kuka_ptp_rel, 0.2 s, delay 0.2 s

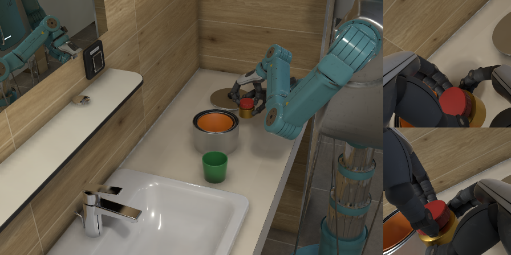R joints 3 20 -47 98 -36 -20 131, 407 15 997, 31 87 -38, 94 -33 0, 51, tips 15 14 124, 21 80 125, 4 81 125. L joints 30 7 -59 106 -6 -100 66, 410 19 1033, 0 0 -100, -98 -18 0, 44, tips 17 -17 125, 20 -76 125, 4 -76 125. Torso joints 502. Base. Camera -221 1474 1960, 43 -72 -55, -87 -50 -3

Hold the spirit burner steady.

R: GRIP(36.2)
L: PTP_REL {A1 1.62, A2 7.13, A3 -0.12, A4 3.61, A5 11.28, A6 11.64, A7 -14.07}
L: GRIP(28.4)
